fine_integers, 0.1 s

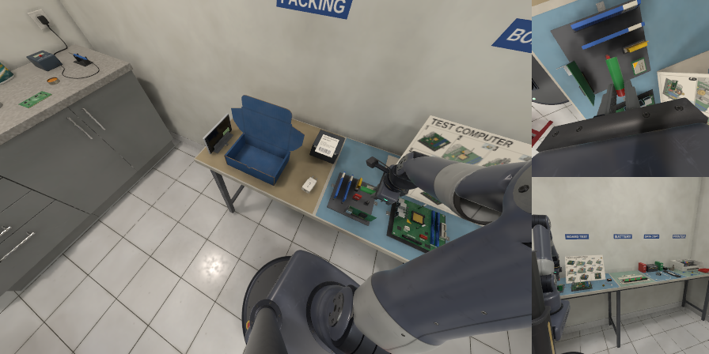R 462 49 907, 23 2 -97, 97 10 24, 17. Base. Head 36 58. Camera -4 195 1479, 43 31 -85, 59 -81 0
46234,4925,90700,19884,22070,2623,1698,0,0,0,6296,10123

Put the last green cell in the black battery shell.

46247,4895,90708,19894,22074,2641,1202,454,-3724,0,6285,10123
